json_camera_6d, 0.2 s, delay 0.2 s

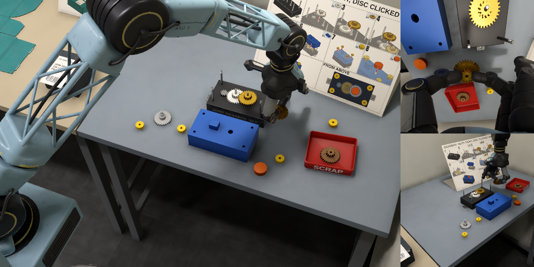R 215 -64 1519, 7 59 80, 54 -70 47, 16, tips 0 -21 157, 30 101 174, 0 18 160, -30 102 174. Base. Camera 1291, -6 -59 -80
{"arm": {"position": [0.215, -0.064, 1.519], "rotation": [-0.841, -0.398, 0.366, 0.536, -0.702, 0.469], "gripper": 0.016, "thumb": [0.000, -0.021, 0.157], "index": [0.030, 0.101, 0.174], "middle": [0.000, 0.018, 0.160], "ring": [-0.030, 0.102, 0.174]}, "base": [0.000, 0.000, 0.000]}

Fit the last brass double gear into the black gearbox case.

{"arm": {"position": [0.165, -0.151, 1.533], "rotation": [-0.906, -0.303, 0.295, 0.418, -0.748, 0.515], "gripper": 0.002, "thumb": [0.000, -0.001, 0.145], "index": [0.030, 0.101, 0.174], "middle": [0.000, -0.014, 0.137], "ring": [-0.030, 0.108, 0.169]}, "base": [0.000, 0.000, 0.000]}
